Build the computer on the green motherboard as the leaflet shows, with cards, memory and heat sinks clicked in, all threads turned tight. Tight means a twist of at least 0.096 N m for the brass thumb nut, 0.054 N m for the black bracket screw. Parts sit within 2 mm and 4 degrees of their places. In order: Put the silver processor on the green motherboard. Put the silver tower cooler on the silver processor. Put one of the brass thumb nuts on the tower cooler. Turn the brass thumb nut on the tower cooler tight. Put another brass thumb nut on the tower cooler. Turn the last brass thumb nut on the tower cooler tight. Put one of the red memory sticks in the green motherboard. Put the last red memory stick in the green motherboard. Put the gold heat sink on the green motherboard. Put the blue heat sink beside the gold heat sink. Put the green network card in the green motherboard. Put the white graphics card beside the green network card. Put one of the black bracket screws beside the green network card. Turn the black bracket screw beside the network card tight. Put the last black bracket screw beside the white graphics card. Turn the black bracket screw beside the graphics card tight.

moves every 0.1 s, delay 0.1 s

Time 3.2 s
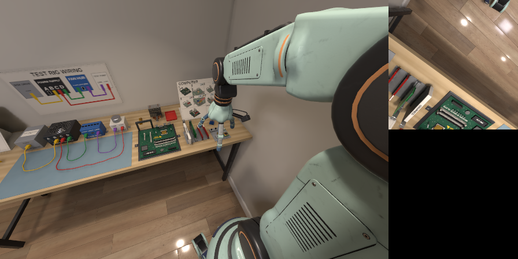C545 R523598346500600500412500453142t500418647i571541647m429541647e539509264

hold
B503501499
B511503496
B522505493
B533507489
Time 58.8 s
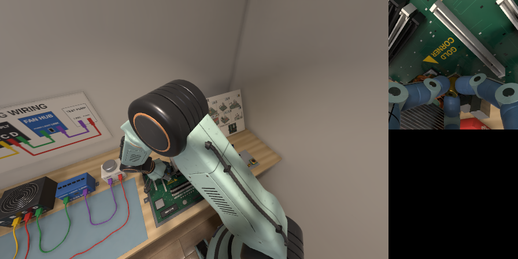C545 R464661331536590525440502580009t500488645i510506644m488505646e489536293

R500500500520550514500
R500500500520551514500
R500501500520550514500t500508496i492495496m513489491
R500501501520550514500
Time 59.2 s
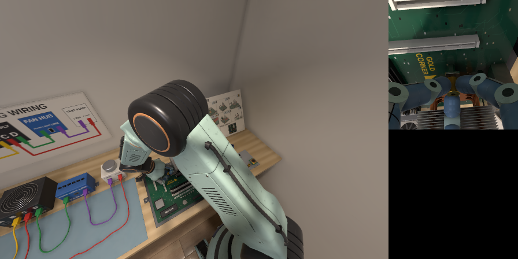C545 R464661331536590525514469594009t500489644i510506645m487506647e489536293

R500501501520550513500
R500501501519546512500
R500501500513530508500i491497495m513489490
hold
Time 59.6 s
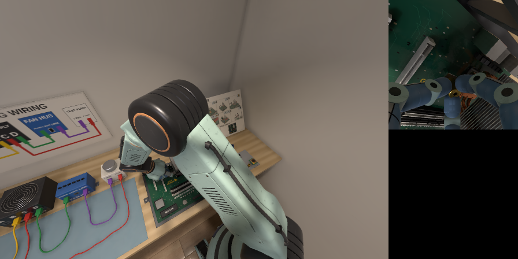C545 R464661331536590525580456542008t500490644i511505646m488506646e489536293

Ri490497495m512490492
hold
Rt500505498i492498496m509492494
R500501500503500497500t500501500i497499499m503497499
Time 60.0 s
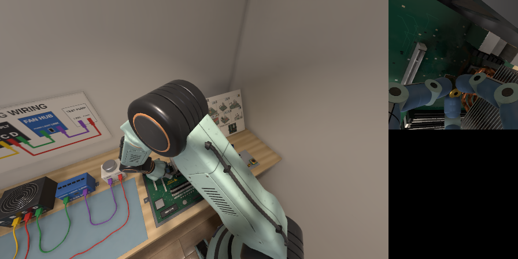C545 R464661331536590525582457538008t500490644i511505646m488506646e489536293

R499501499503497493500t500499500i501500500m499500500
R499501499495480489500t500497500i503501500m497501500
R499501500484461486500t500495500i504502499m496502499
R500500500479453484500t500490502i507505500m495504500
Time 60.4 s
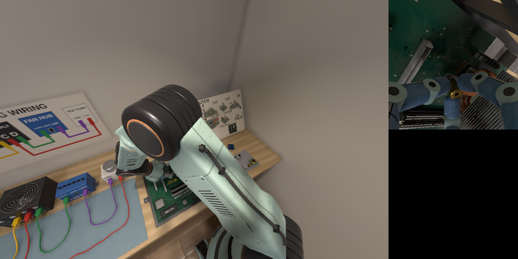C545 R464661331541587529566450555013t500487644i513506646m485507646e486537292

R500500500477451484500t500492502m495505500
R500500500477451483500m497503501
R500500500477451483500t500498501
R500500500477452484500
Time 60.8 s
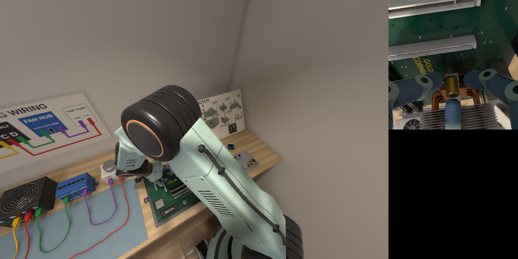C545 R464661331541586530498469595028t500479646i519511646m481511646e486538292

R500500500477452484500
R500500500478452484500
R500500500478452484500
R500500500477452484500
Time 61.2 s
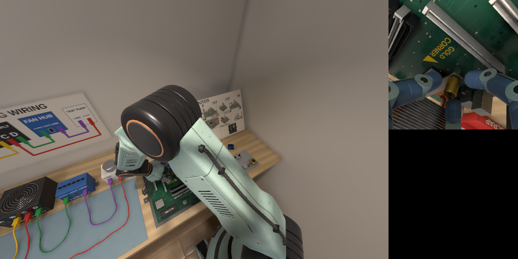C545 R463661331541586530431508572029t500478646i520511646m480511647e486538292

R500500500477451483500
R500500500478452483500
R500500500478452484500
R500500500477452484500
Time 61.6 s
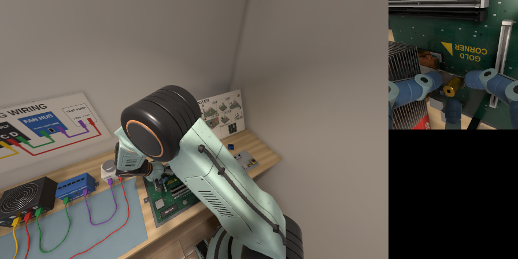C545 R464661331541586530409542502029t500478646i520511646m480511647e486538292

R500500500477451483500
R500500500477451483500
R499500500477451483500
R499500500477452484500
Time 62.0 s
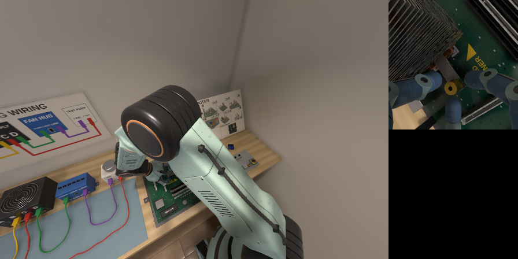C545 R464661331541586529448549430029t500478646i520511646m480511647e486538292

R500500500477451484500
R500499500478451484500
R500499500478451484500
R500500500477452484500
